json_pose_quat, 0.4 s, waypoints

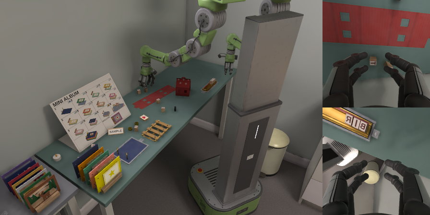R 444 -253 91, 0 0 -100, 83 -56 0, 39, tips 18 -27 146, 18 28 147, -18 27 147, -18 -27 147. L 553 380 69, -2 5 -100, -43 90 5, 39, tips 18 28 147, 18 -28 146, -18 -28 147, -18 27 146. Base. Camera -915 881 925, 76 -32 -56, -40 -92 -2
{"right": {"position": [0.444, -0.253, 0.091], "rotation": [0.001, 0.882, 0.470, 0.001], "gripper": 0.039, "thumb": [0.018, -0.027, 0.146], "index": [0.018, 0.028, 0.147], "middle": [-0.018, 0.027, 0.147], "ring": [-0.018, -0.027, 0.147]}, "left": {"position": [0.553, 0.380, 0.069], "rotation": [0.005, 0.219, -0.975, -0.027], "gripper": 0.039, "thumb": [0.018, 0.028, 0.147], "index": [0.018, -0.028, 0.146], "middle": [-0.018, -0.028, 0.147], "ring": [-0.018, 0.027, 0.146]}, "base": [0.000, 0.000, 0.000]}

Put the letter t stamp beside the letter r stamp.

{"right": {"middle": [-0.018, 0.027, 0.146], "ring": [-0.018, -0.027, 0.146]}, "left": {"position": [0.557, 0.378, 0.057], "rotation": [0.005, 0.215, -0.976, -0.027], "gripper": 0.030, "thumb": [0.018, 0.025, 0.146], "index": [0.018, -0.024, 0.146], "middle": [-0.018, -0.024, 0.146], "ring": [-0.018, 0.023, 0.146]}}
